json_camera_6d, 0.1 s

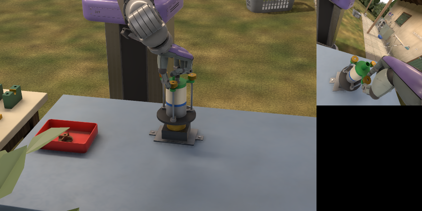R 40 -65 1310, 3 89 46, 69 -35 63, 7, tips 15 30 122, 16 67 123, 6 36 86, -9 31 78, -18 32 70. Base. Camera 1561, -2 -88 -47
{"arm": {"position": [0.040, -0.065, 1.310], "rotation": [-0.721, -0.304, 0.622, 0.692, -0.350, 0.631], "gripper": 0.007, "thumb": [0.015, 0.030, 0.122], "index": [0.016, 0.067, 0.123], "middle": [0.006, 0.036, 0.086], "ring": [-0.009, 0.031, 0.078], "little": [-0.018, 0.032, 0.070]}, "base": [0.000, 0.000, 0.000]}

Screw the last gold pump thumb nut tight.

{"arm": {"position": [0.040, -0.065, 1.310], "rotation": [-0.752, -0.296, 0.590, 0.659, -0.366, 0.657], "gripper": 0.000, "thumb": [0.016, 0.041, 0.118], "index": [0.017, 0.055, 0.121], "middle": [0.006, 0.035, 0.083], "ring": [-0.009, 0.030, 0.074], "little": [-0.017, 0.031, 0.068]}, "base": [0.000, 0.000, 0.000]}
